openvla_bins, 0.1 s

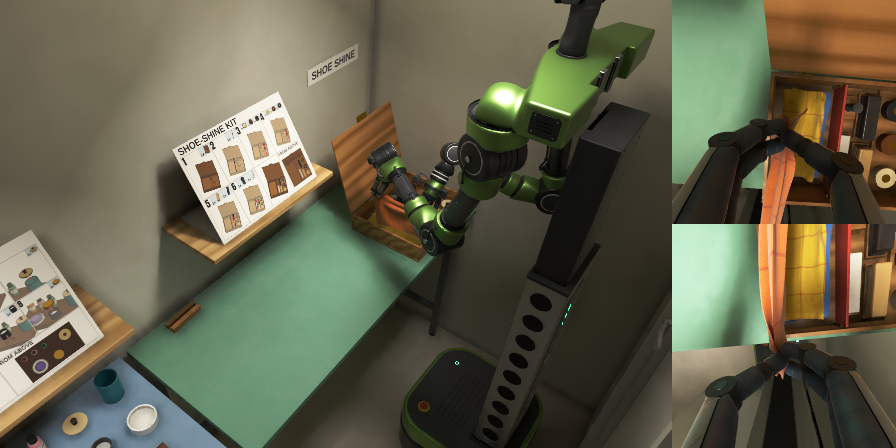R 315 -33 1860, -9 71 70, 61 -51 60, 0, tips 0 -6 141, 12 5 144, -12 7 144. L 160 -113 1950, -19 64 75, 61 -52 60, 0, tips 0 5 141, 12 -6 143, -12 -5 144. Base. Camera 2240, 0 -75 -66

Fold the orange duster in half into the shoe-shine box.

127 126 131 128 128 128 0 128 128 128 128 128 128 128 128 128 127 125 131 129 126 128 0 128 128 128 128 128 128 128 128 128 128 128 128
